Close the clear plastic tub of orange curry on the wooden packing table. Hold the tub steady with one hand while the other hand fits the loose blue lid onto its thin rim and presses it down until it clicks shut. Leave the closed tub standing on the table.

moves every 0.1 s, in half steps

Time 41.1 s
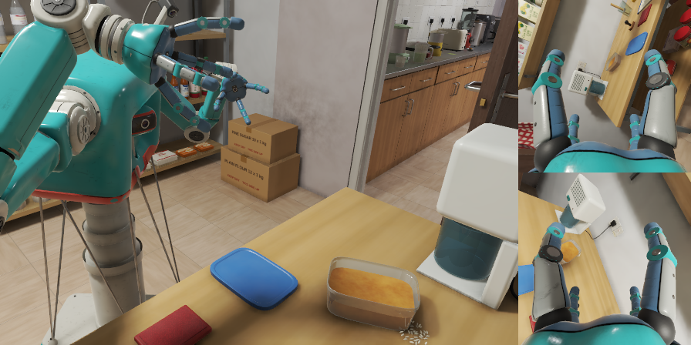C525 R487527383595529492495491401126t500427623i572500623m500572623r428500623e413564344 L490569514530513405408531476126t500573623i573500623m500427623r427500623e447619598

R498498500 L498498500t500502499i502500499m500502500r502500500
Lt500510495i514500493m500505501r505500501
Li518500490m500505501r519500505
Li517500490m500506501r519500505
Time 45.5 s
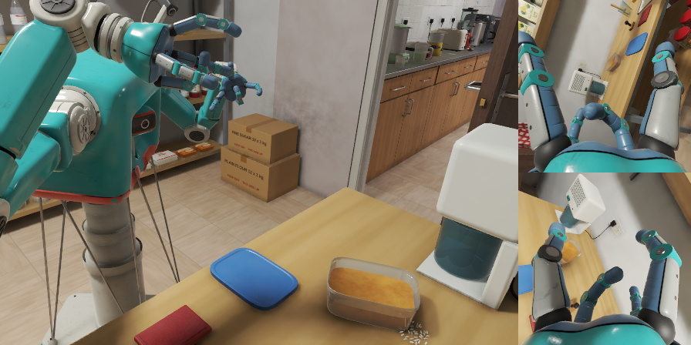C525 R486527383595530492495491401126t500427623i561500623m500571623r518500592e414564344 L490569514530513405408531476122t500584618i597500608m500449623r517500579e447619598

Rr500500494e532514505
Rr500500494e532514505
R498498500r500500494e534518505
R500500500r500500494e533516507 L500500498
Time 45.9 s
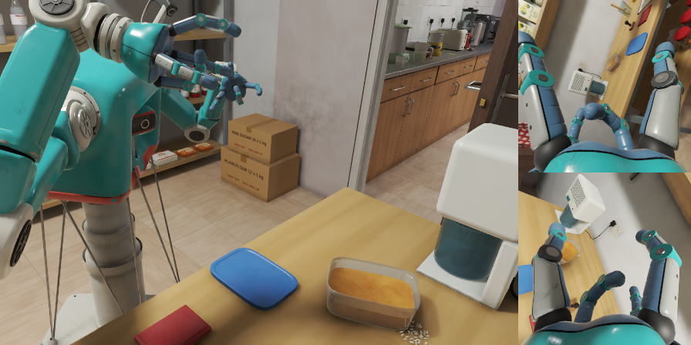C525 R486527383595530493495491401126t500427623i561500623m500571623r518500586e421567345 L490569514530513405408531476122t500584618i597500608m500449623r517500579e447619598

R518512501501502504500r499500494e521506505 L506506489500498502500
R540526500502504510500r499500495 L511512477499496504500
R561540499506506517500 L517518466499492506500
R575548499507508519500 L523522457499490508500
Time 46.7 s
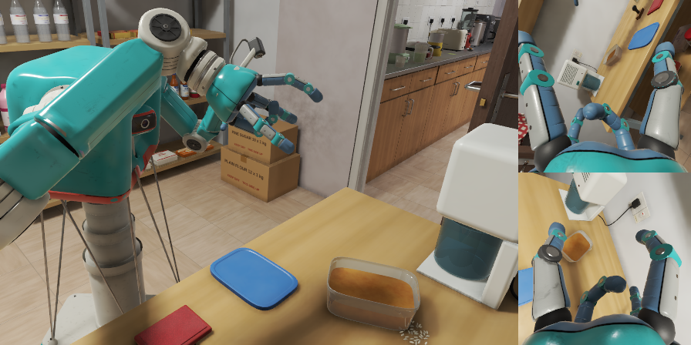C525 R512546383585552488488496401126t500427623i561500623m500571623r517500579e426556346 L499578499538515409409521465122t500584618i597500608m500449623r517500579e449623585

R571560496507508519500e531462511 L528530448499490510500
R569564496507508521500e555496514 L528530448499490510500
R567570498507508521500 L528530448499488510500
R564574501507506521500 L528530448499488510500
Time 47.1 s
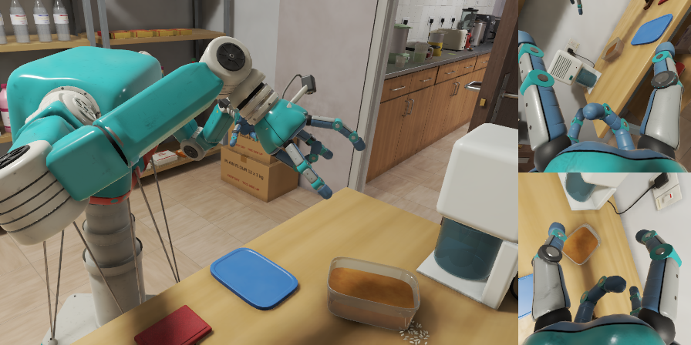C525 R529563383573567486482498402126t500427623i561500623m500571623r517500579e437555349 L507587487545517412411513457122t500584618i597500607m500449623r517500579e450626573

R563574501507508521500 L526530447499488510500
R563574499507508519500 L528532448499488510500e490506444
R563576499505508519500 L527536451499490510500e488506446
R559574499505508521500 L525538453501490508500
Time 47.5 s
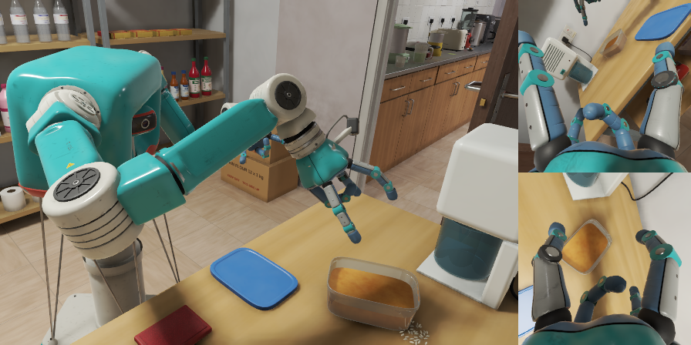C525 R543580383560578485477500403126t500427623i561500623m500571623r517500579e451564355 L514595476550520416414505450122t500584618i597500607m500449623r517500579e448628562

R557572500507506521500 L522536459499490508500
R553562500506506517500 L519532466499492508500
R540548500504506513500 L514526476499494506500
R526532500503504508500 L509518483499496504500
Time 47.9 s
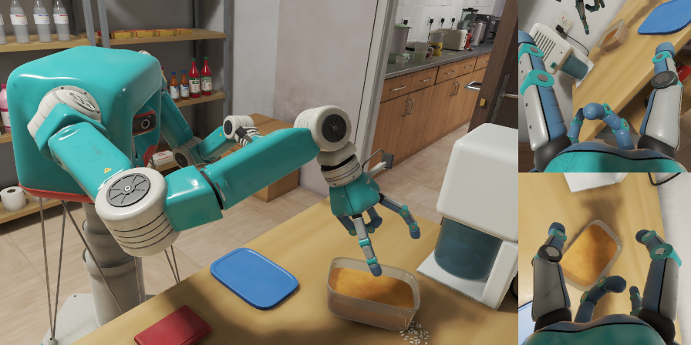C525 R553594384549586486473500404126t500427623i561500623m500571623r517500579e462569364 L518602469554522419416501445122t500584618i597500607m500449623r517500579e447628555

R512514500 L503508492
hold
R500496500
R498496500500500500500
R498500500
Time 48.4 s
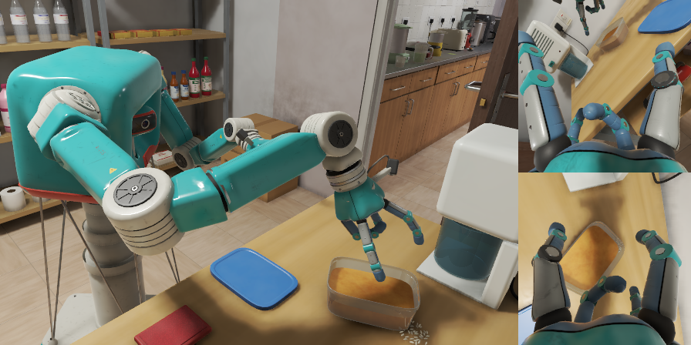C525 R554595384548587486472500404126t500427623i561500623m500571623r517500579e464570365 L518603468554523419417500445122t500584618i597500607m500449623r517500579e446628554

R498516500
R496538501
R496548501500498500500
R496548501
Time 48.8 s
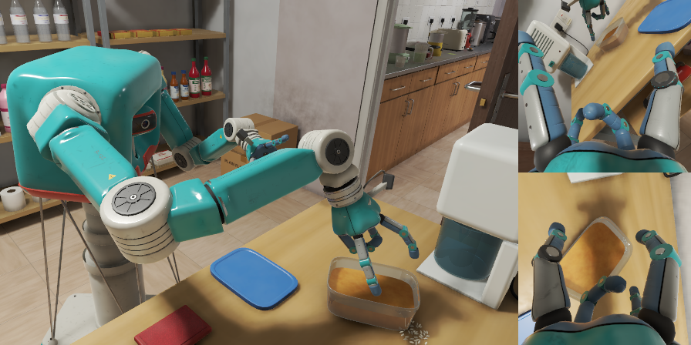C525 R554603384548587486473500404126t500427623i561500623m500571623r517500579e462573365 L518603468554523419417500445122t500584618i597500607m500449623r517500579e446628554

R496544499
R498538500
R500532500
R498528502
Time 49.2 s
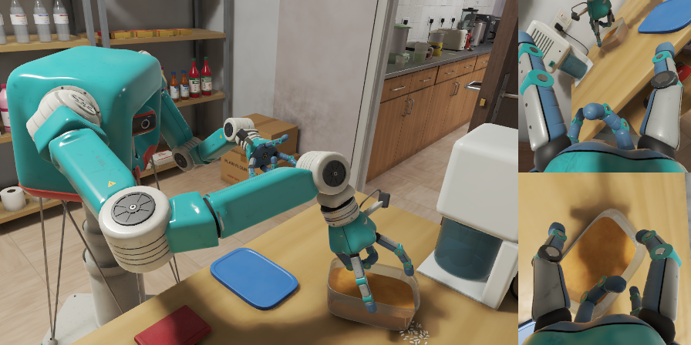C525 R554612384548587486473500404126t500427623i561500623m500571623r517500579e461577364 L518603468554523419417500445122t500584618i598500607m500449623r517500579e446628554

R498518502500498500500
hold
hold
Rt500504500m500498499
Rt500510501m500494501
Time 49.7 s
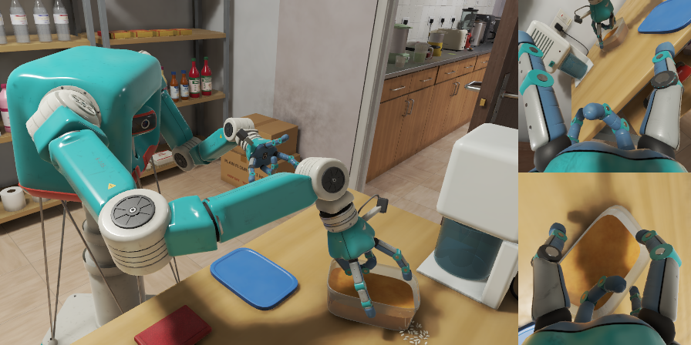C525 R554614384548587487474500404126t500428623i561500623m500571623r517500579e461578364 L518603468554523419417500445122t500584618i598500607m500449623r517500579e446628554

Rt500511501m500494501
Rt500513500m500492501
Rt500513499m500493501
Rm500493500
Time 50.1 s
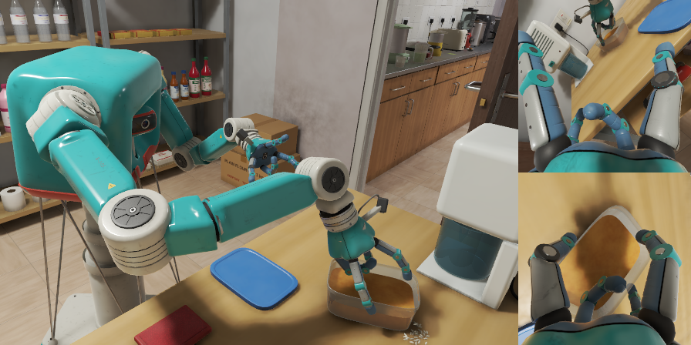C525 R554614384548587487474500404103t500445624i561500623m500562624r517500579e461578364 L518603468554523419417500445122t500584618i598500607m500449623r517500579e446628554

Rt500507499m500494500
Rt500508499m500493500
Rt500509499m500491500
R498496500t500511499m500490500
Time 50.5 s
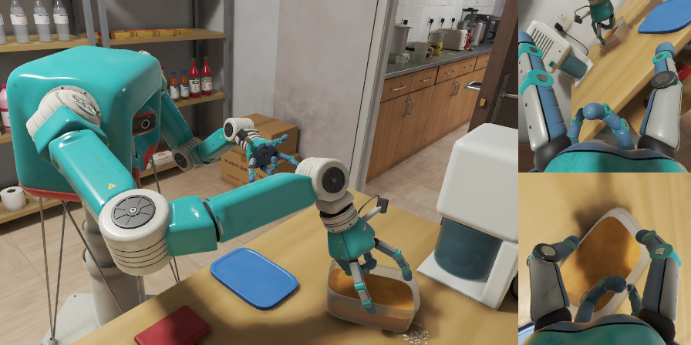C525 R554614384548587487474500404100t500448622i561500623m500562623r517500579e461578364 L518603468554523419417500445122t500584618i598500607m500449623r517500579e446628554

Rm500489501
Rt500510500
Rt500508501
hold
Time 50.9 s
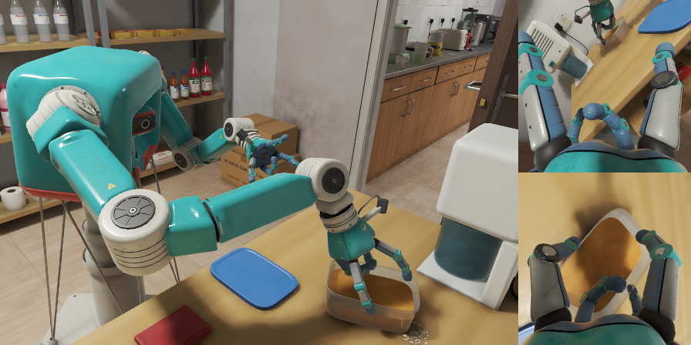C525 R554614384548587487474500404100t500450623i561500623m500563623r517500579e461578364 L518603468554523419417500445122t500584618i598500607m500449623r517500579e446628554

R498494500
R498492500
hold
hold
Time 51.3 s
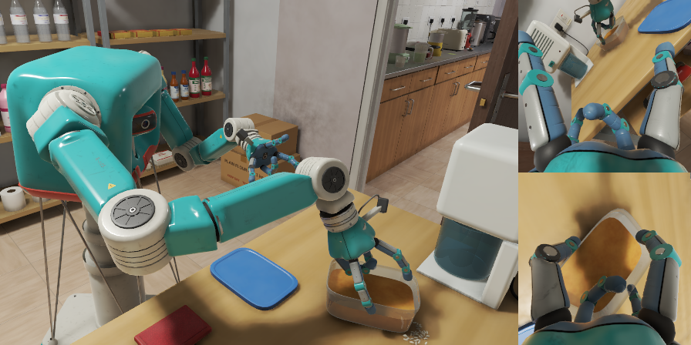C525 R554614384548587487474500404100t500449623i561500623m500563623r517500579e461578364 L518603468554523419417500445122t500584618i598500607m500449623r517500579e446628554

hold
hold
hold
hold
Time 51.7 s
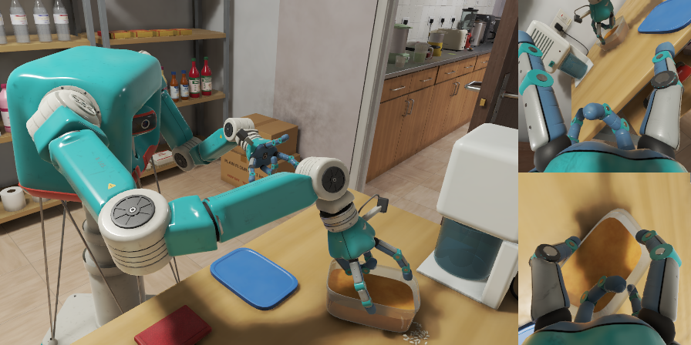C525 R554614384548587487474500404100t500449623i561500623m500563623r517500579e461578364 L518603468554523419417500445122t500584618i598500607m500449623r517500579e446628554

R494496513500508500500
R490496529500516498500
R487494547500522498500e517516521
R485494560500528500500
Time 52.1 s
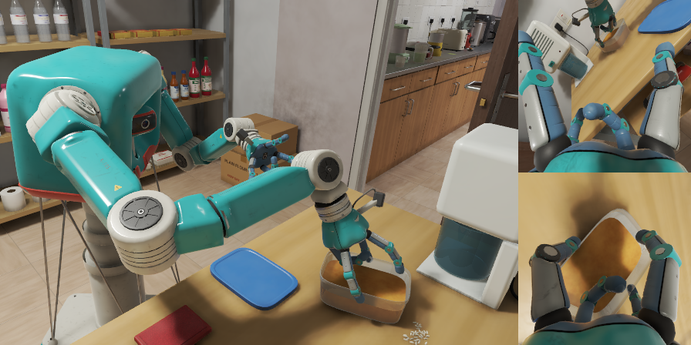C525 R552614391546587481461500408100t500450623i561500623m500563623r517500579e463580367 L518603468554523419417500445122t500584618i598500607m500449623r517500579e446628554

R482494568500532500500
R482496568500534500500
R482496568500534498500
R482496568500534500500e536492542
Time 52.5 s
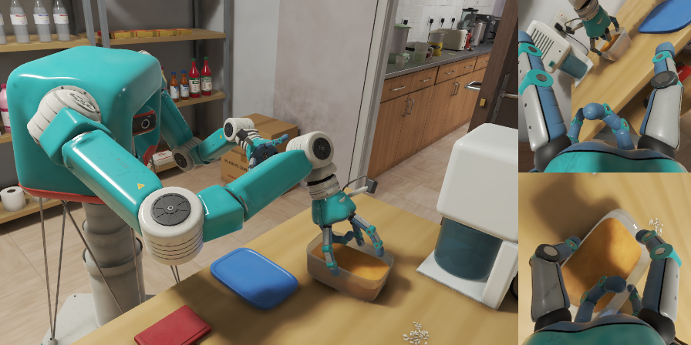C525 R548614405540586470440500420100t500450623i561500623m500563623r517500579e470583376 L518603468554523419417500445122t500584618i598500607m500449623r517500579e446628554

R482494568500534500500e539476540
R482494564500534500500e538472542 L498496500
R483496562502532500500e536472544
R484496556502530500500e532470543
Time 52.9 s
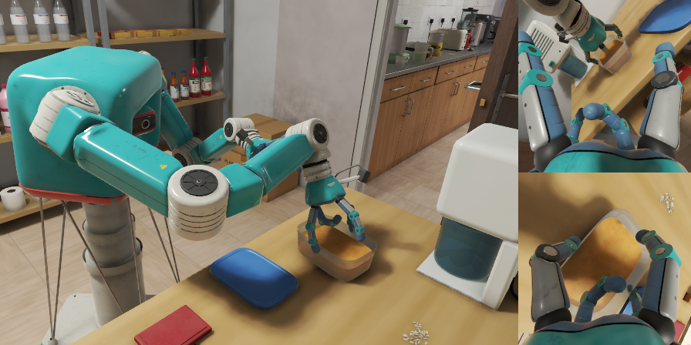C525 R544613419531587461422500438100t500450623i561500623m500563623r517500579e478577385 L519603468554523419417500445122t500584618i598500607m500449623r517500579e446628554

R488496543500522500500e523478534
R492496525500512500500e513486520
R495496509
hold
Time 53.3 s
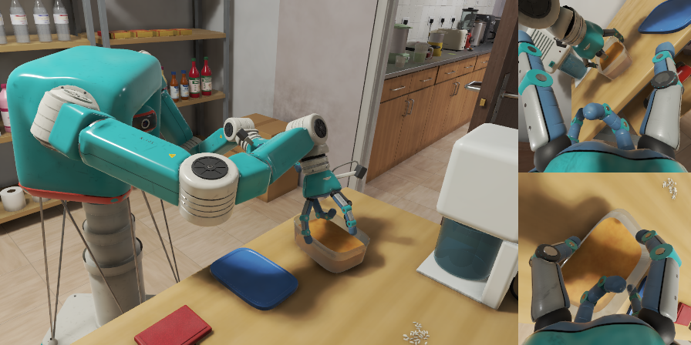C525 R543613424528587458417500444100t500450623i561500623m500563623r517500579e481574390 L519603468554522419417500445122t500584618i598500607m500449623r517500579e446628554

R498496502500500500500
hold
hold
hold
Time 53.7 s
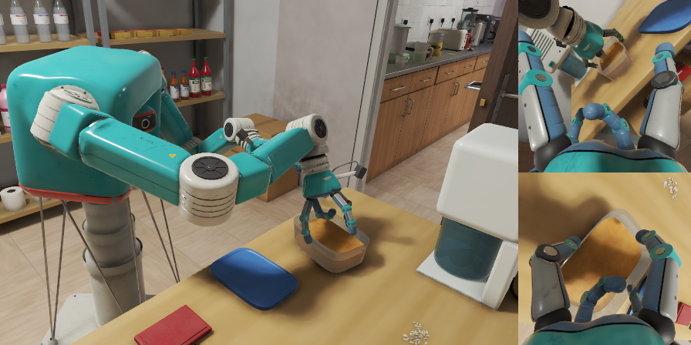C525 R543613424528587458417500444100t500450623i561500623m500563623r517500579e481574390 L518603468554523419417500445122t500584618i598500606m500449623r517500579e446628554

hold
Rt500492500i493500500m500502501
Rt500494502i485500501m500499502 Li502500498
Rt500496502i485500501m500497503
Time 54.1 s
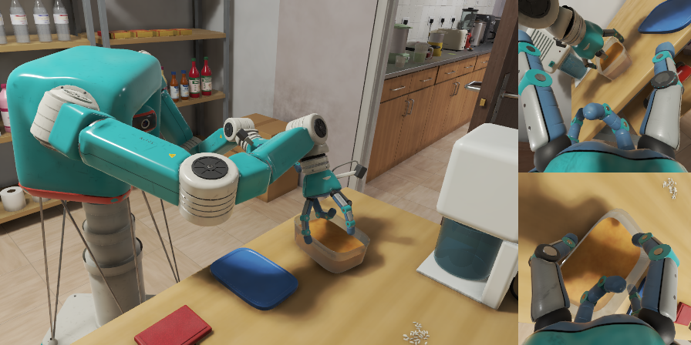C525 R543613424528587458417500444106t500445624i556500623m500564623r517500579e481574390 L518603468554523419417500445122t500584618i599500606m500449623r517500579e446628554

Rt500496502i487500500m500500502
Rt500492500i493500499m500505500 Li500500499
Rt500490499m500509498
Rt500490498
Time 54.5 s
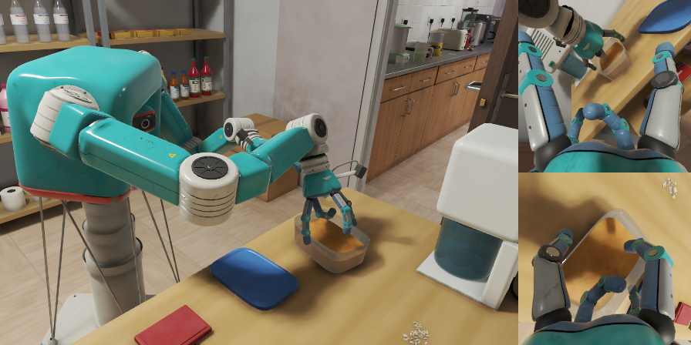C525 R543613424528587458417500444120t500436625i543500623m500569624r517500579e482574390 L518603468554523419417500445122t500584618i597500607m500449623r517500579e446628554

Rt500491498m500504499 Li503500497
Rt500493498
Li504500496
Rm500499500 Li501500499
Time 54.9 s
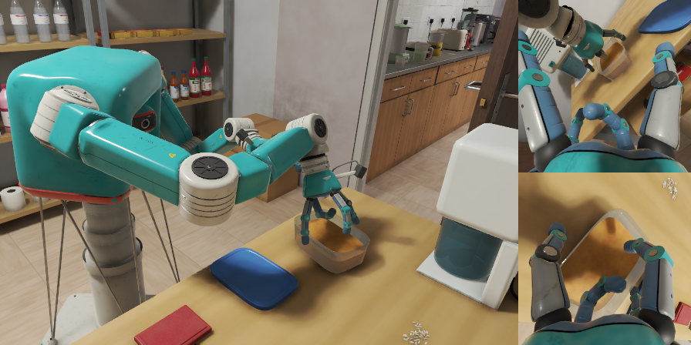C525 R543613424528587458417500444126t500427623i543500623m500571623r517500579e482574390 L518603468554523419417500445122t500584618i599500606m500449623r517500579e446628554

Rt500499500
Li499500501
hold
R498498500
Li499500501
hold
R498498500
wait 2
R498470500e503470494 L503500492
R493446495502498500500e502442484 L509502483
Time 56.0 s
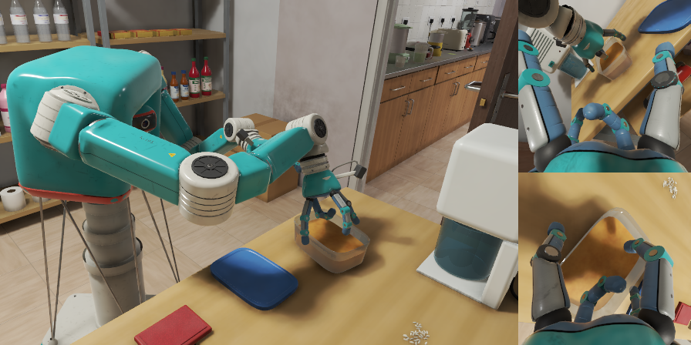C525 R543613424528587458417500444126t500427623i543500623m500571623r517500579e482572389 L519603468554523419417500445122t500584618i599500606m500449623r517500579e447628553

R475444478506494503500e488436460 L512504475
R452464458507490507500e467446435 L512506471
R434480442509488509500e448462417 L517508466
R423490434511488510500 L519506464
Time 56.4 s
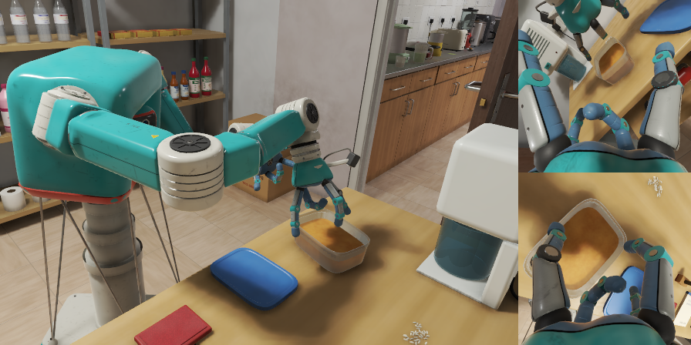C525 R534604416527589464421499439126t500427623i543500623m500571623r517500579e475560377 L523605462554522419417500445122t500584618i599500606m500449623r517500579e449626549

R419494429513488510500 L517506464500502500500
R417498429511486510500 L517508468
R421498434511486510500 L514506474
R426498437511488510500 L509504477
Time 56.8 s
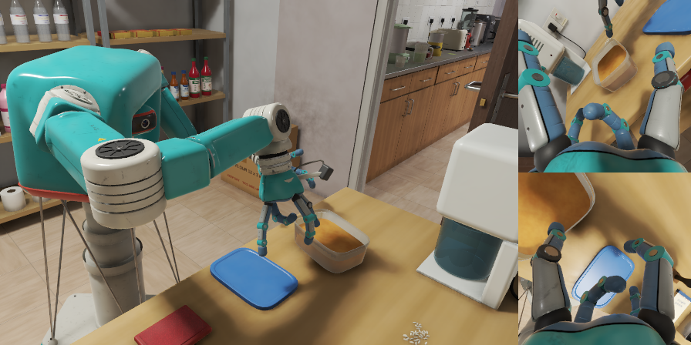C525 R519604403525593473427500432126t500427623i543500623m500571623r517500579e457556359 L526607455553523418416500446122t500584618i599500606m500449623r517500579e452623545

R443496451507492509500 L509502483
R460496468505494507500 L506500487
R480496483
L500498498
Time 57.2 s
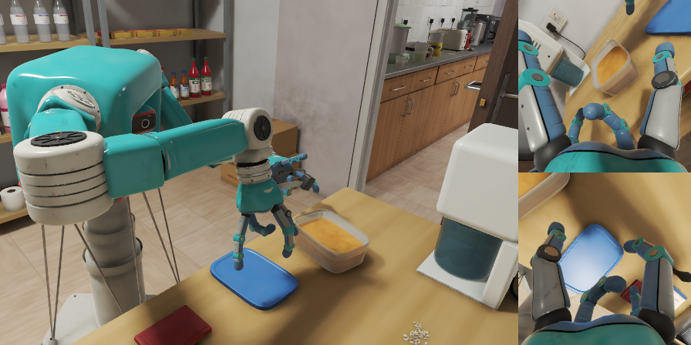C525 R508603393521596480431500428126t500427623i543500623m500571623r517500579e445551352 L528608452553522418416500445122t500584618i599500606m500449623r517500579e453621543

hold
hold
R498516500 L508508485
R496534497 L519520470e525482494
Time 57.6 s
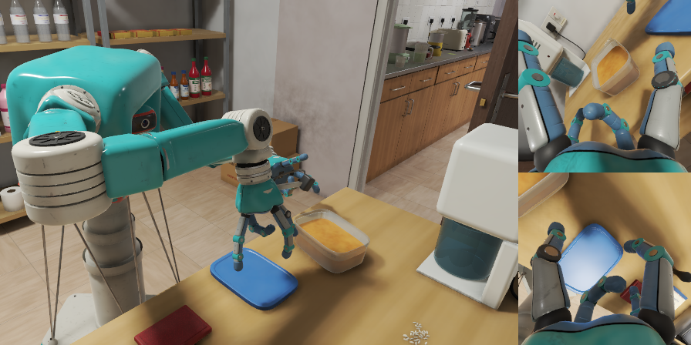C525 R508605393521596480431500428126t500427623i543500623m500571623r517500579e445551352 L529609451553522418416500445122t500584618i599500606m500449623r517500579e454621542

R494546497 L526524463e532474491
R494548497 L527524466e530470488
R494544497 L521518465500500498500e528466486
R496538497500498500500 L519516468
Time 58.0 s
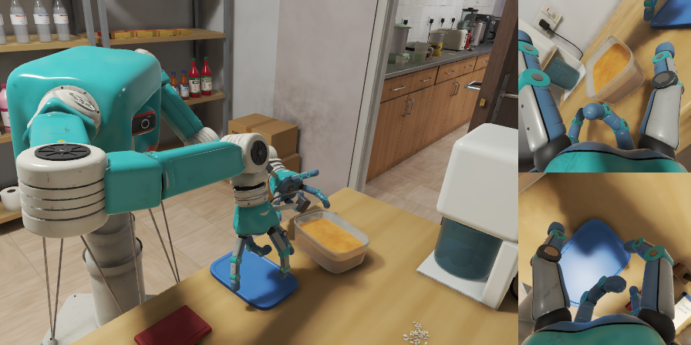C525 R507614392521596480431500428126t500427623i543500623m500571623r517500579e445555352 L534614444553522418416499445122t500584618i599500606m500449623r517500579e461614540

R498532500 L516512474e522470485
R498526500 L513508478e524470489
R498514500 L510504487e517480494
L503500496e506494499
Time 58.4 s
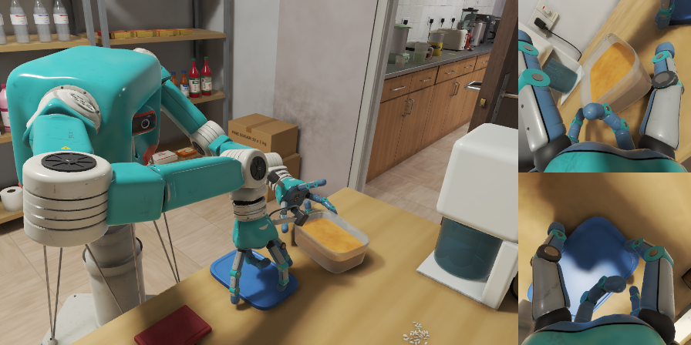C525 R507621392521596480431500427126t500427623i543500623m500571623r517500579e445558352 L538616438553522418416500445122t500584618i599500606m500449623r517500579e465608537

hold
hold
Lt500489504m500510500
Lt500483505m500515500
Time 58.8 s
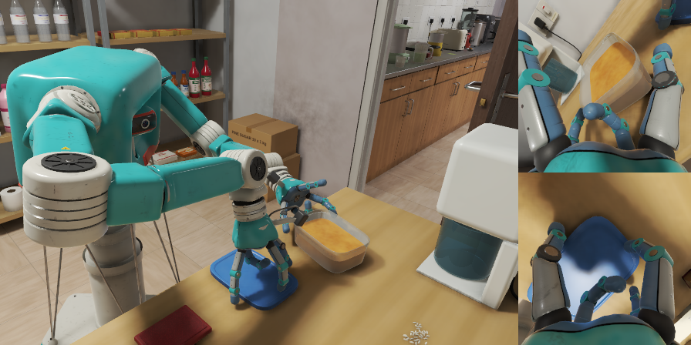C525 R507621392521596480432500427126t500427623i543500623m500571623r517500579e445558352 L538616438553522418416500445112t500579620i599500606m500453623r517500579e465608537

Lt500483505m500515501
Lt500488502m500513500
hold
Lt500496500m500512499
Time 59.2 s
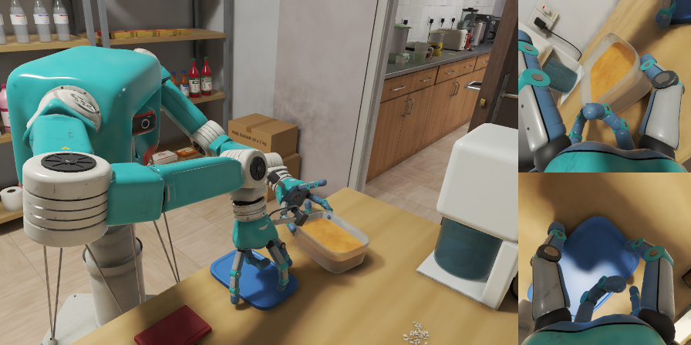C525 R507621392521596480432500427126t500427623i543500623m500571623r517500579e445558352 L538617438553522418416500445090t500566623i599500606m500462624r517500579e465608538

Lt500498501m500512499
Lt500499501
Lt500500502
hold
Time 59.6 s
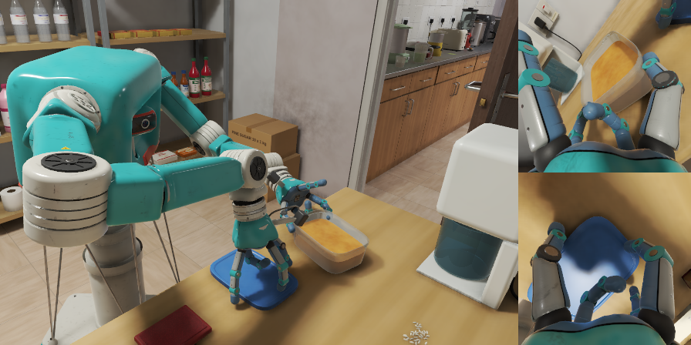C525 R507621392521596480432500427126t500427623i543500623m500571623r517500579e445558352 L538617438553522418416500445090t500570623i599500606m500466624r517500579e465608537

Lt500496503
hold
hold
R500502500
R500506500
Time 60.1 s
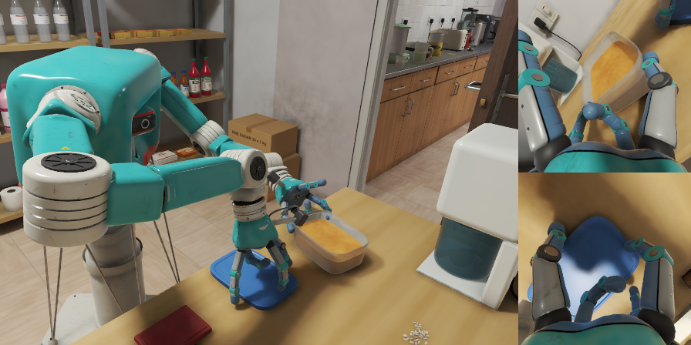C525 R507621392521596480432500427126t500427623i543500623m500571623r517500579e445558352 L538616438553522418416500446091t500571624i599500606m500466624r517500579e465608538

R498508500
R498506502
R498506502
R498506500
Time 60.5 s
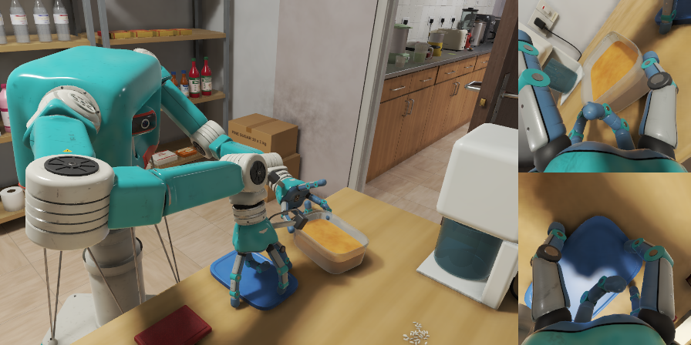C525 R507623392521596480432500427126t500427623i543500623m500571623r517500579e445559352 L538616438553522418416500446091t500571624i599500606m500467624r517500579e465608538

R498498500t500499500
Rt500495498
Rt500494497
Rt500493497
